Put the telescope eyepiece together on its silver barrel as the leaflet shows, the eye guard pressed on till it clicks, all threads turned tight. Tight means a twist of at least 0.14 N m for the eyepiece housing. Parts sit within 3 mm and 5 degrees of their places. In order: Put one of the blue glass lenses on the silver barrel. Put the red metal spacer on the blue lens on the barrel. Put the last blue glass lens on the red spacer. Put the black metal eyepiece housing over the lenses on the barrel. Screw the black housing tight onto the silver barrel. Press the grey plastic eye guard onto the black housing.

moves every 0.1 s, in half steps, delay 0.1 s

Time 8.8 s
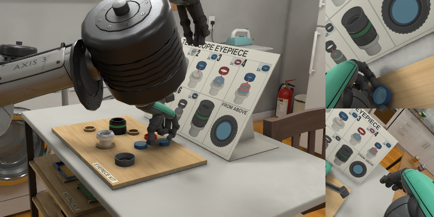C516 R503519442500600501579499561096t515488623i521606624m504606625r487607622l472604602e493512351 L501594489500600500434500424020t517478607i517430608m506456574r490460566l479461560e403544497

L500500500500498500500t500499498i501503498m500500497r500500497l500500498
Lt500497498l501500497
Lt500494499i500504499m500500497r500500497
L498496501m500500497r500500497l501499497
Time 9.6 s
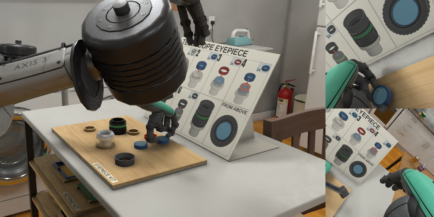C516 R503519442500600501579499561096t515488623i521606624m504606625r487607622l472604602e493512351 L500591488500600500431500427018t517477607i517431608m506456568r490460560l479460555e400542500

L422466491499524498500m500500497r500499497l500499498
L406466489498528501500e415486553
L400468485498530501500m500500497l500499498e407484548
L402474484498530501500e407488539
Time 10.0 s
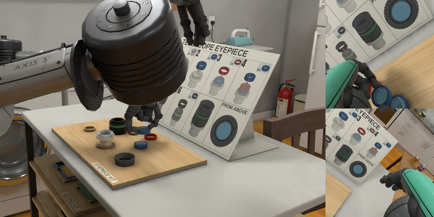C516 R503519442500600501579499561096t515488623i521606624m504606625r487607622l472604602e493512351 L483583486501600500419501441018t517477607i517431608m506456565r490459557l479459552e383540511

L413484487498528501500m500499498r499499499l500499499e415492528
L428494490499524503500
L450504494499518503500
L469512494498512501500r500498499
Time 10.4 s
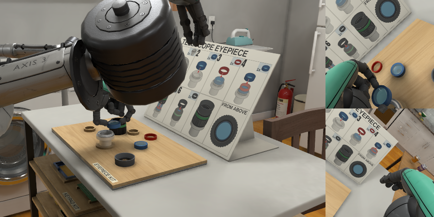C516 R503519442500600501579499561096t515488623i521606624m504606625r487607622l472604602e493512351 L466580484501600501410501457019t517477607i517431608m506455563r490459556l478458551e367539515

L487510498498508501500
hold
L500498500
hold
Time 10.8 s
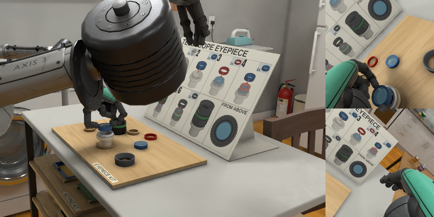C516 R503519442500600501579499561096t515488623i521606624m504606625r487607622l472604602e493512351 L463582483500600500408500462019t517477607i517431608m506455562r490457556l478458551e365539516

hold
hold
L500502500498500501500
L500504500496500505500
L500506500496500505500
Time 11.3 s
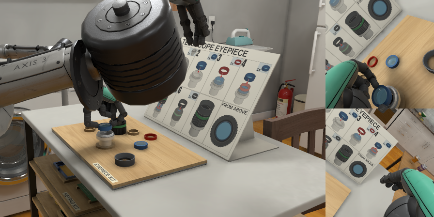C516 R503519442500600501579499561096t515488623i521606624m504606625r487607622l472604602e493512351 L463582483499600499408499462019t517477607i517431608m506455562r490457556l478458551e365539516

L500508500
L500510500
L498510501
L498508501
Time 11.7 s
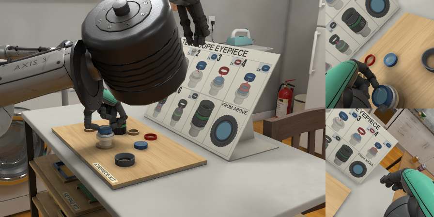C516 R503519442500600501579499561096t515488623i521606624m504606625r487607622l472604602e493512351 L463584483498600498408497462019t517477607i517431608m506455562r490457556l478458551e366540515

L500506500
L500504500
L500504500
L500504500
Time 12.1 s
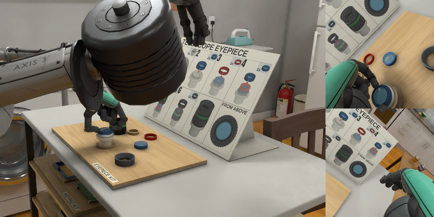C516 R503519442500600501579499561096t515488623i521606624m504606625r487607622l472604602e493512351 L463585483498600498408497462019t517477607i517431608m506455562r490457556l478458551e365541515

L500500500
hold
hold
hold
hold
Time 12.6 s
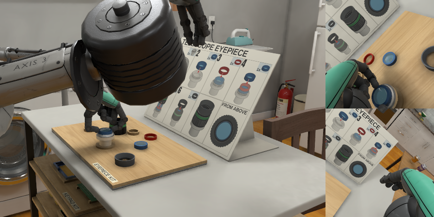C516 R503519442500600501579499561096t515488623i521606624m504606625r487607622l472604602e493512351 L463586483498600498408497462019t517477607i517431608m506455562r490457556l478458551e365541515

hold
L499500498i501505498
Lt500498499i500503499
Lt500501500i500501500
Li500499500
Lt500502500i500498500
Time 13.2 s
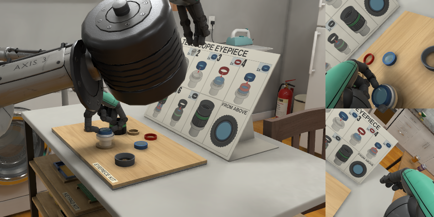C516 R503519442500600501579499561096t515488623i521606624m504606625r487607622l472604602e493512351 L463585483498600498408497462020t517478607i517431608m506455562r490457556l478458551e365541515

Lt500502500i500498500
Lt500504500i500497500
Lt499506501i499491500m500501505r500501502l500500502
L500496500t499504500m500502507r500502506l500501504
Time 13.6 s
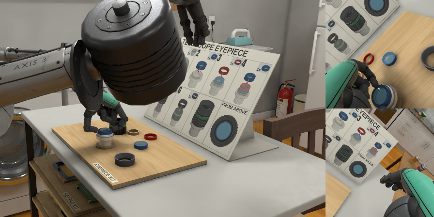C516 R503519442500600501579499561096t515488623i521606624m504606625r487607622l472604602e493512351 L463586483498600498408497462025t517481607i517428608m506455563r490457556l478458551e365541515

L500486500i499496500m500502508r500502504l500501505
L504474503m500500506r500503504l501502505
L520472512m500499504r500502504l500501503
L541476523502500499500m500499503l500500502
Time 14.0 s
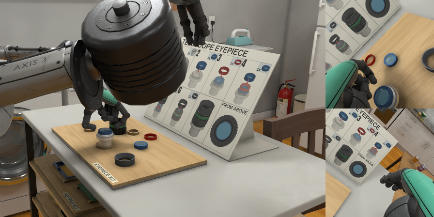C516 R503519442500600501579499561096t515488623i521606624m504606625r487607622l472604602e493512351 L464582484498600498408497462030t516484607i516422608m506457572r490460562l478460557e367539515

L560486533l500500502
L575494543502498499500r500499502
L581502546e556498485
L579508543503500496500l501501501e555498483
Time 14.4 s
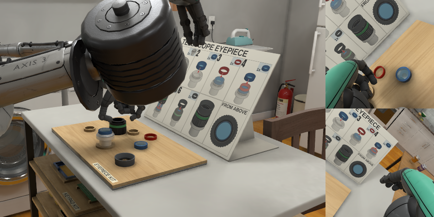C516 R503519442500600501579499561096t515488623i521606624m504606625r487607622l472604602e493512351 L478580492498600498408497461030t516484607i516422608m506456574r490460565l478460559e378539513

L567514538
L552518531
L534520520
L518520511503500498500
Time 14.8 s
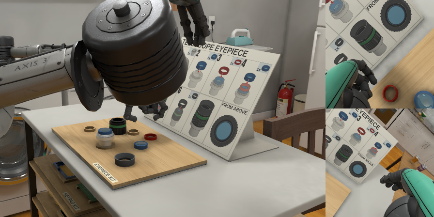C516 R503519442500600501579499561096t515488623i521606624m504606625r487607622l472604602e493512352 L491583499499600499408498461030t516484607i516422608m506456574r490460566l479461560e386540509

L507512505
hold
hold
hold
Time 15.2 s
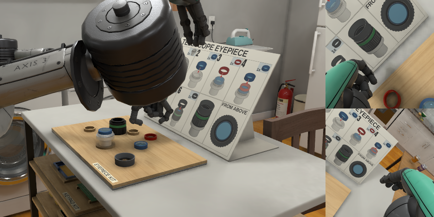C516 R503519442500600501579499561096t515488623i521606624m504606625r487607622l472604602e493512352 L492585500499600500408499462030t516484607i516422608m506456574r490460566l479461560e387541509

L499502498
L501504497
L501508497
L500510500
